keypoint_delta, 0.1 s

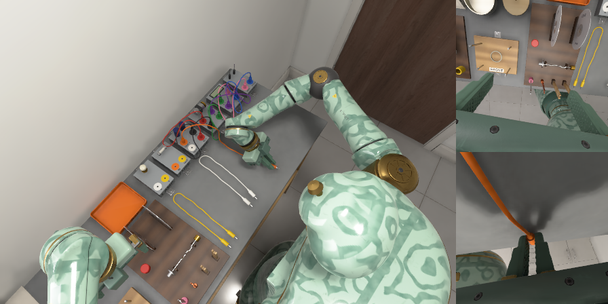R 160 950 432, 61 75 -26, 40 0 92, 10. L -224 661 54, 0 100 0, 67 0 74, 110. Base. Camera 974, 0 89 45, 100 0 0

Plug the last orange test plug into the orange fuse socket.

R503459493468524516463524497 L501499500500501500500500499 B500500500
